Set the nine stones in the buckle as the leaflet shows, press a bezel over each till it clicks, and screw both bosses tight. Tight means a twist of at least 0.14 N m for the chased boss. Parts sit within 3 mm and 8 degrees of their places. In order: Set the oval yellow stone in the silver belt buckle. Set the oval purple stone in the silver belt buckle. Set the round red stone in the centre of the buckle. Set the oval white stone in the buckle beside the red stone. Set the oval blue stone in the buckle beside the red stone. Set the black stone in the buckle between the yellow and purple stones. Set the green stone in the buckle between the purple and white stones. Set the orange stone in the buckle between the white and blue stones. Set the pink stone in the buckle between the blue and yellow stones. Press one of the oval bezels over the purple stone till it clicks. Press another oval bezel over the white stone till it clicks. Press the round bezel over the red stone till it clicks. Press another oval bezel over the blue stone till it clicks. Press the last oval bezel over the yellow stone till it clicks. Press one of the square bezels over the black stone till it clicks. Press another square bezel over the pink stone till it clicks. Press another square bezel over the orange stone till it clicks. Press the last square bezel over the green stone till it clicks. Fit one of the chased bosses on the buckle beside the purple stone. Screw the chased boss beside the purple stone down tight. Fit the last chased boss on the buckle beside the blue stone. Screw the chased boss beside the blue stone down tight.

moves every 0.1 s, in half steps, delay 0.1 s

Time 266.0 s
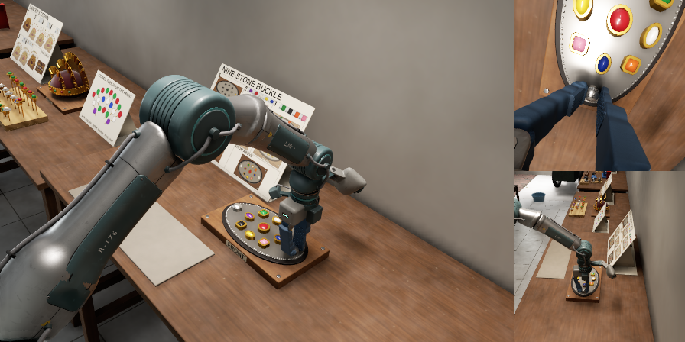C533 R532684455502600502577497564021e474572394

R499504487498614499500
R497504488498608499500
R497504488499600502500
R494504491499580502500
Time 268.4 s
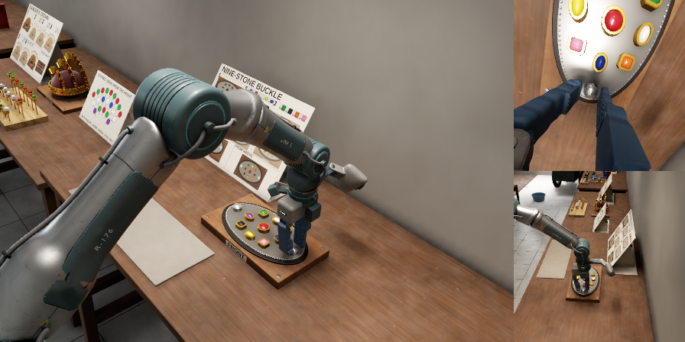C533 R532682456506600506566492575029e472569393

R486498502506388499500
R484496498504388501500
R483496496503390502500
R485498494503388502500
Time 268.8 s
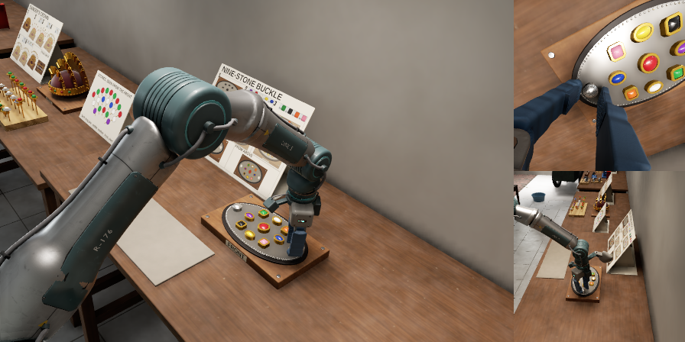C533 R530682457500599510490490599029e472568392

R486498492505388503500
R487498491504388505500
R489498487502388504500
R492498487501388506500
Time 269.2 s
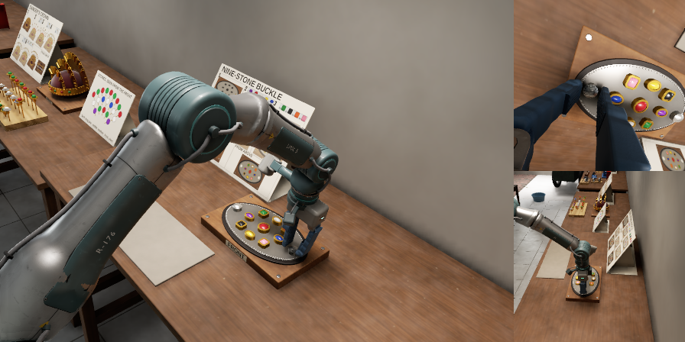C533 R527682455490599509421487561029e474570392

R496498485499388504500
R499498484499388504500
R499502484498388503500
R502506487497394505500
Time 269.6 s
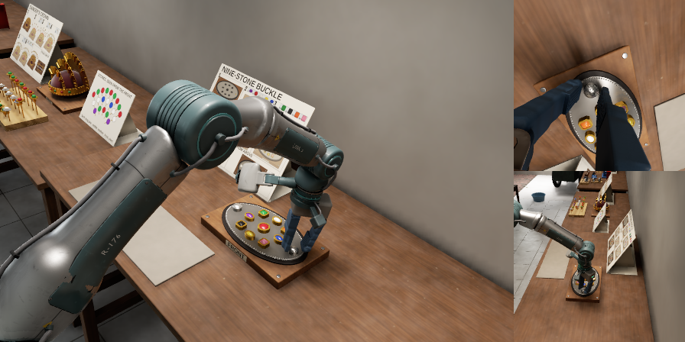C533 R526682453485599500401485494029e476574394

R504510488495402504500
R507512490496422502500
R505508496498444499482
R501502498498470499500
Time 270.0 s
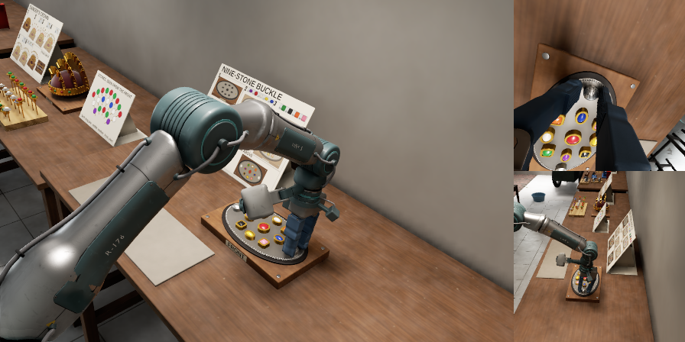C533 R528684450488598486436482425029e477578398

R500500500
hold
hold
R497500500501514498500
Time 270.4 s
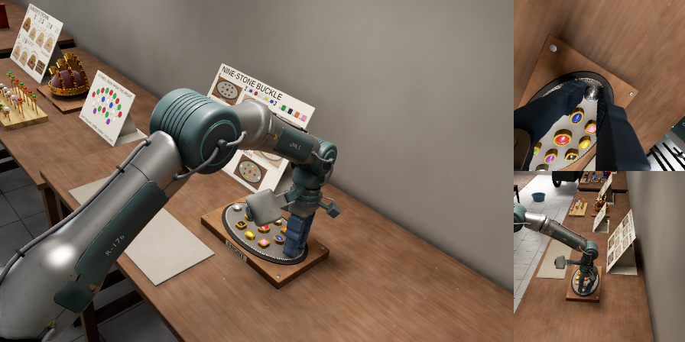C533 R528685450490598483447481417024e476579399

R496500502501532498500
R494500505503558500500
R493500507503580500500
R493500510501598498500
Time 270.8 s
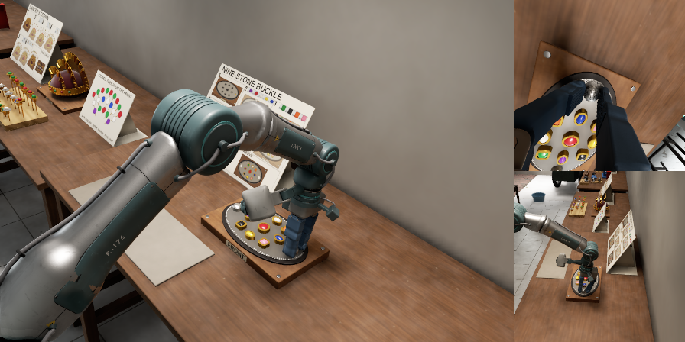C533 R527685451487598486430481431024e477579398

R495500511501606498500
R496500512501608498500
R499500512503610500500
R502500511501610498500
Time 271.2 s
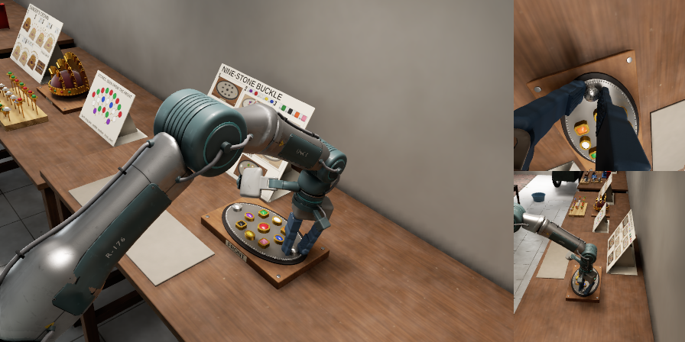C533 R526685453481598498402481494024e478577395

R505500511501610498500
R506500509501608498500
R507500507501608498500
R508500506500608500500
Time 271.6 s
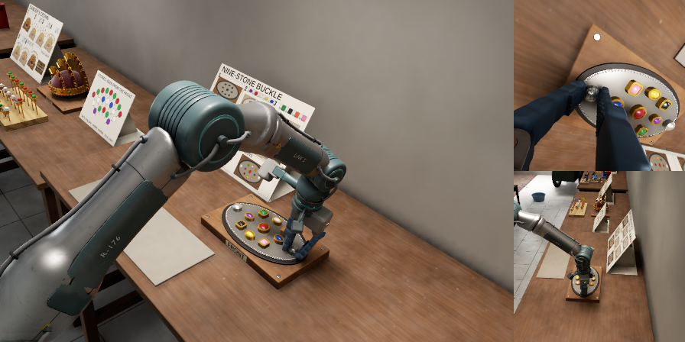C533 R527685455486598513427481565024e477572391

R509500504500608500500
R510500500500608500500
R511500498500608497500
R511500495498608499500
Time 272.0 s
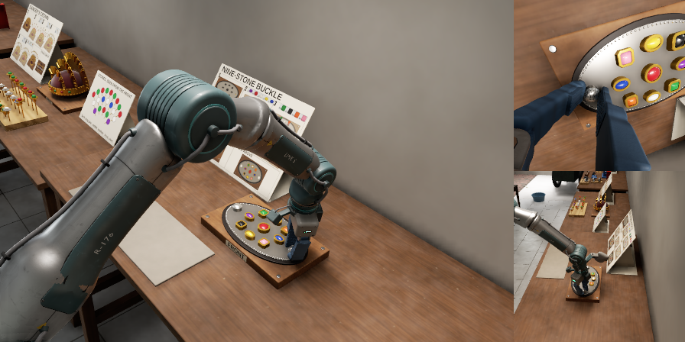C533 R529685457497598519485481597024e474568390

R507500493500608500500
R506500492500602500500
R504498491498596499500
R503498492498578499500
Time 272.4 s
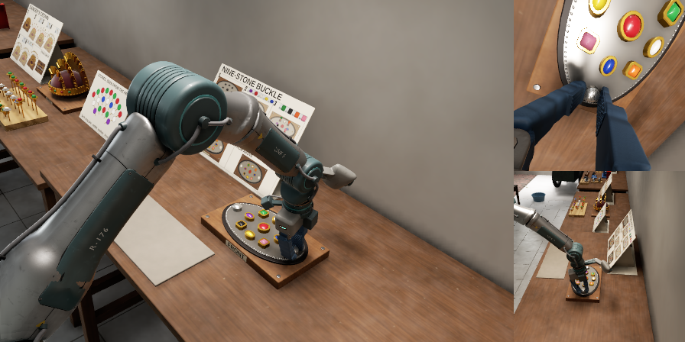C533 R532685456513598516563480575023e470565390

R500498493498556499500
R498498496500530500500
R497498498499512502500
hold
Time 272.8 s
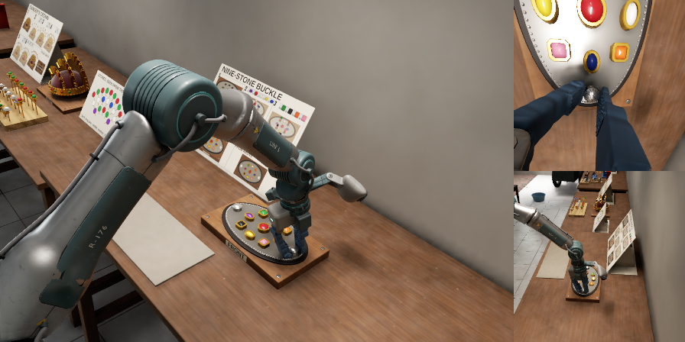C533 R533685455518598509588480543024e469566392

hold
R498498496500516500500
R500498497500530500500
R499498494499536502500
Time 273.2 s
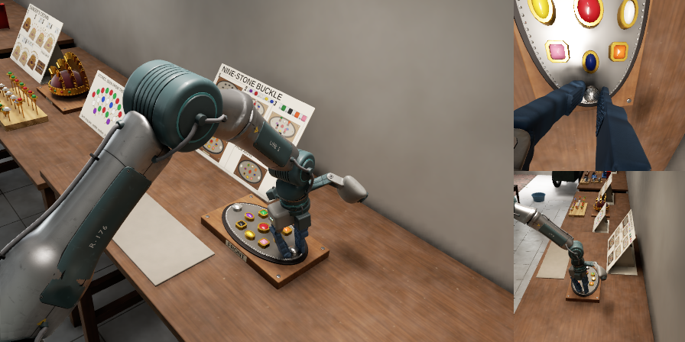C533 R533685455518598508590480538024e469566392

R499498494499534502500
R498498496500522500500
R498496499
hold
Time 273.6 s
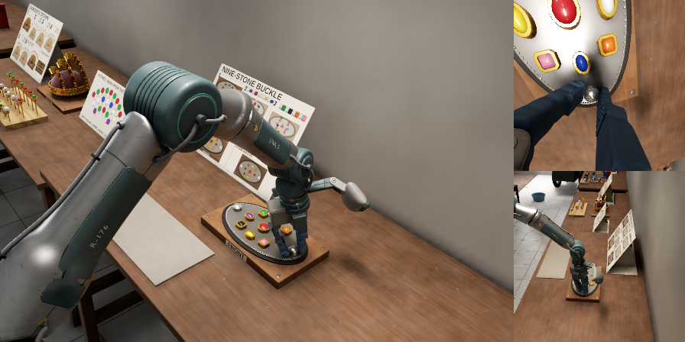C533 R533685454519598504596480518024e469567393

hold
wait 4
R497496500500500500510
R497494500500500500506
R497496500
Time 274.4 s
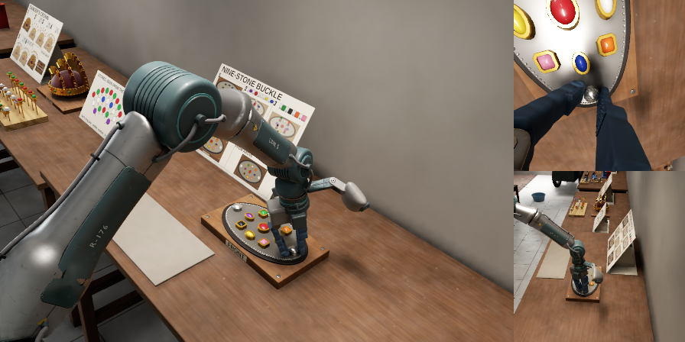C533 R533685454520598504596480517024e469567393

hold
R498490499
R498472499
R495448497
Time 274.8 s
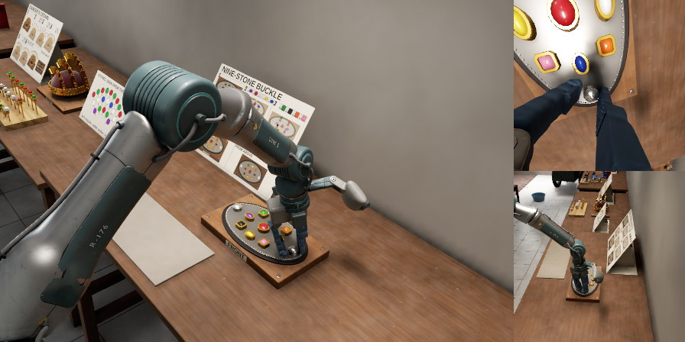C533 R533684454519598503597480517029e469567393

R490430490
R480416480
R469408468
R462412460500500500540
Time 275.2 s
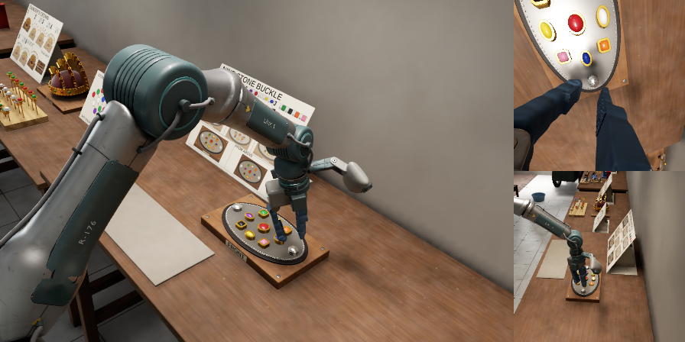C533 R531669451520598504596480517029e464560388

R458426455499500502540
R460446459499500502540
R469462468499500502540
R480478480499500502534
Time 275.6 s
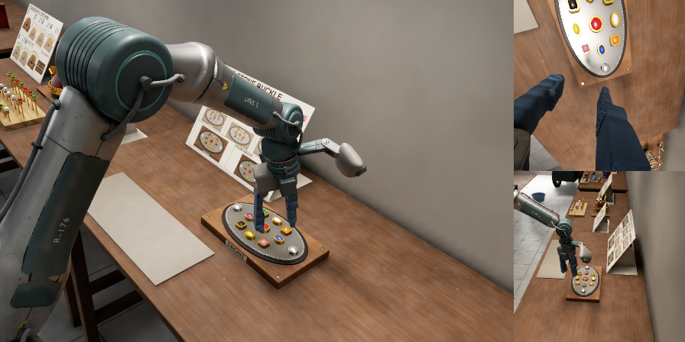C533 R523656444520598504596480517056e455549378

hold
hold
hold
hold
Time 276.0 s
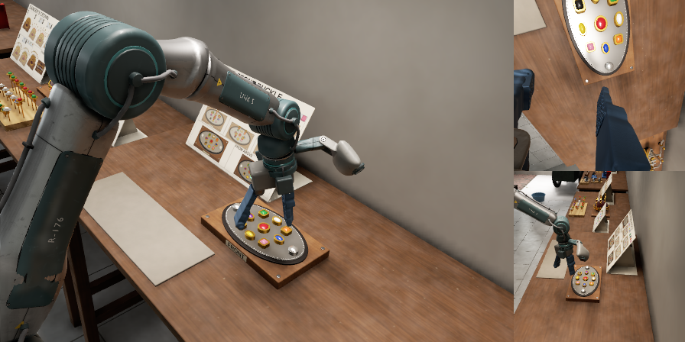C533 R521654442519598504597481517090e453547376

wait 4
R498498496
hold
hold
R498498499
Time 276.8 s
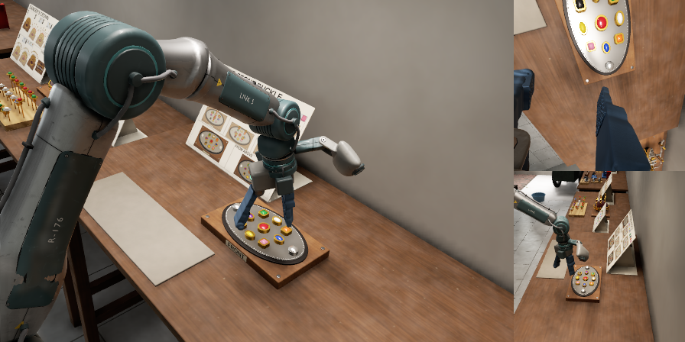C533 R521654441519598504597481517090e453547376

hold
hold
hold
hold
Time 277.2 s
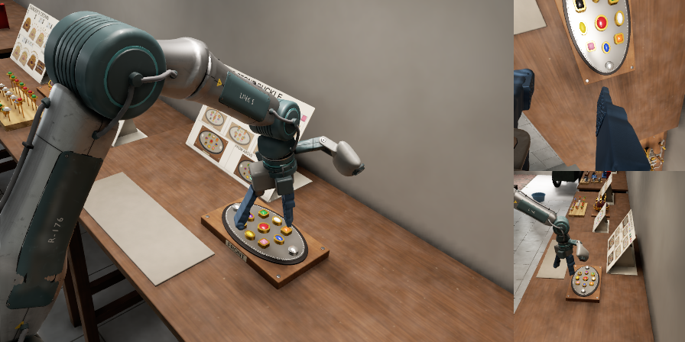C533 R521654441519598504597481517090e453547376

hold
hold
hold
hold
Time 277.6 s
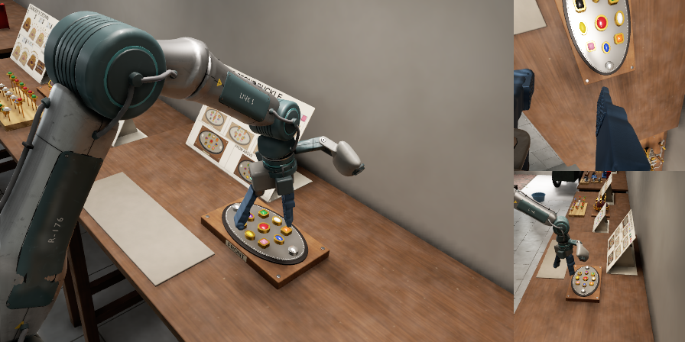C533 R521654441519598504597481517090e453547376

done
